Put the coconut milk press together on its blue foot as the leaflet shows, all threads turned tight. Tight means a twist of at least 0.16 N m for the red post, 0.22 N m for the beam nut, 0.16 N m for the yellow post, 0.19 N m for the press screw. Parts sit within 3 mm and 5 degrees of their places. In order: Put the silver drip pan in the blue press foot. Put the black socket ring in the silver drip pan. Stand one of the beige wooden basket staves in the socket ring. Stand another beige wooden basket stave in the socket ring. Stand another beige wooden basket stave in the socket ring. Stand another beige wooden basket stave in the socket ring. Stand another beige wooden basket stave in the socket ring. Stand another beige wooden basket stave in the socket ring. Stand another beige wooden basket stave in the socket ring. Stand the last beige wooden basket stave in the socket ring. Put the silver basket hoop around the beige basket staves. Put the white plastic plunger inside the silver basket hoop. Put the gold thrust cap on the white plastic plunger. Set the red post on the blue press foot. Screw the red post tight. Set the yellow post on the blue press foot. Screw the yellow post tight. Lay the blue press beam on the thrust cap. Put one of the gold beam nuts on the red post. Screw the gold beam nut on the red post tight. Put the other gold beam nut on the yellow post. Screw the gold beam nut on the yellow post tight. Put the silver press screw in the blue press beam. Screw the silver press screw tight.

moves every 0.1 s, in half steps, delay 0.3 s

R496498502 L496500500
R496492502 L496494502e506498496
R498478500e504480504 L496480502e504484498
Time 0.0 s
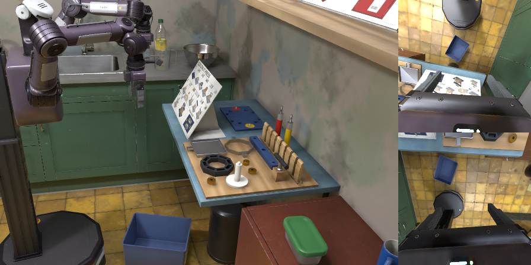C527 R447642584500600500537500407110e386573538 L440631688500600500463500593110e363573687

R498464500e504466504 L496464502e504468496
R496454500e504458506 L494454500e506462492
R496454502e504456506 L494454500e506462494
R496464502e506460502 L496464500e506464504
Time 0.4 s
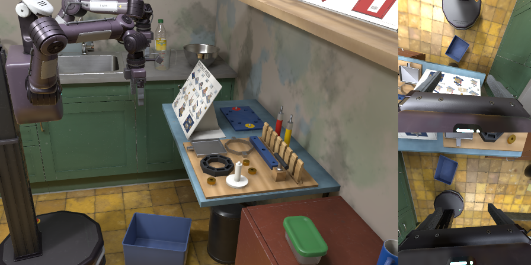C527 R447638584500600500537500407110e386571538 L440628688500600500463500593110e363571686

R496480502e506476502 L498482502e506480506
hold
hold
R498498500
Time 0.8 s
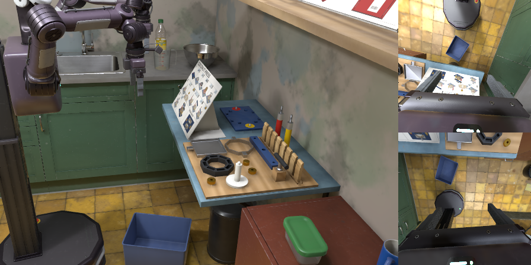C527 R447630584500600500537500407110e386561538 L440618688500600500463500593110e363561686

hold
L494498500
B501497496
B503489484
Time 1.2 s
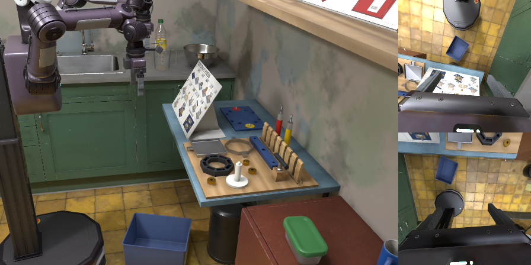C527 R447630584500600500537500407110e387560538 L440619688500600500463500593110e363561687

B505478468
B508468454
B509460443
B510455435
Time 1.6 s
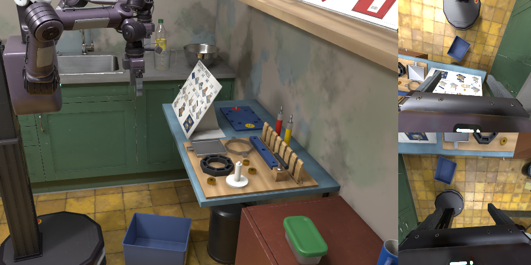C527 R447629579500600499534499406110e386560535 L444619683500600499466501594110e366561684

B510452432
B510453433
B509456437
B508462444
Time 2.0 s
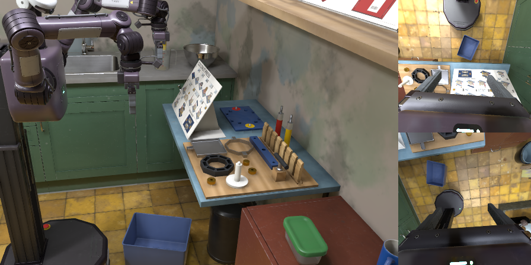C527 R449630539500600500516500401110e380561511 L464619642499600500484500599110e386561661

B507470455
B505479469
B503490485
B503498495
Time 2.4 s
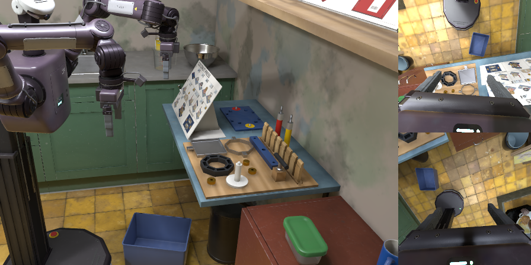C527 R441630501500600501497501400110e368560485 L475618599500600501503499600110e403560632

B508500493
B516497485
B524495477
B531492470
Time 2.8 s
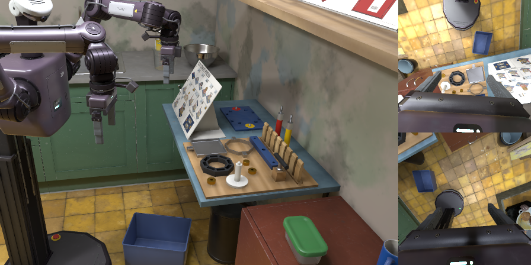C527 R438629493500600500493500400110e364560478 L477618590500600500507500600110e407560623

B536490464
R497498499 B541490460
B544490456
B547489454
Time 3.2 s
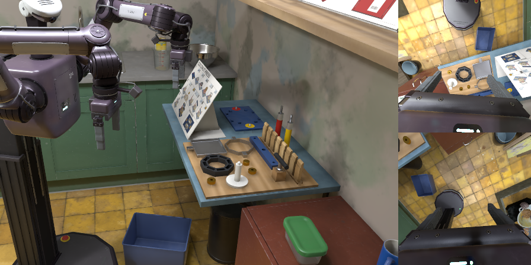C527 R443630482500600500485500401110e367560474 L490619575500600500515500599110e420561614

B548488453
B547488453
B546488454
B544489457
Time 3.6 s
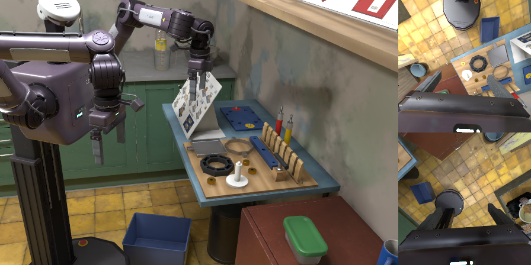C527 R448629463500600500471500404110e371560465 L507619549500600500529500596110e443561597

B539491461
B534492466
B529494471
B522495478
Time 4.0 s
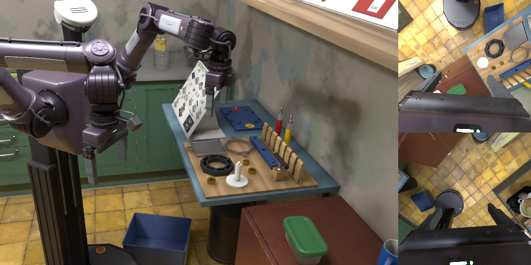C527 R451630441500600500458500409110e374561455 L521619518500600501542500591110e465560575

B514497486
B507499493
hold
hold
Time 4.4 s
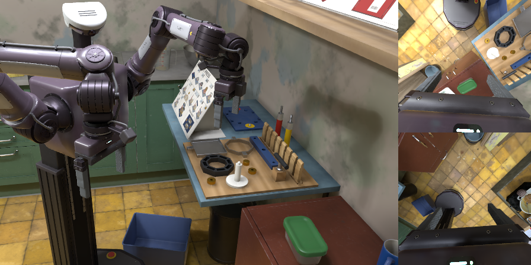C527 R451630430500600500451500413110e376560448 L527619500500600500549500587110e477560561

hold
hold
hold
hold
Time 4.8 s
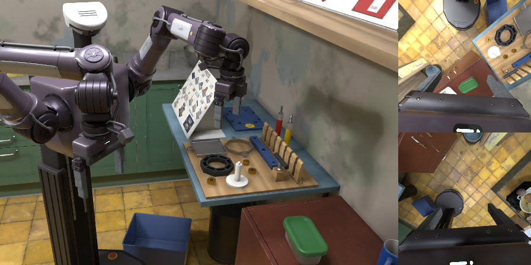C527 R450629430500600500450500413110e376560448 L527618500500600500550500587110e478560559

hold
hold
hold
hold
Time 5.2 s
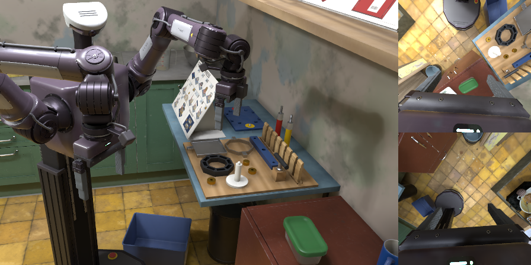C527 R451630429500600500450500413110e376560448 L528619499500600501550500587110e478561558

E509500
E530500
E559500
E590501
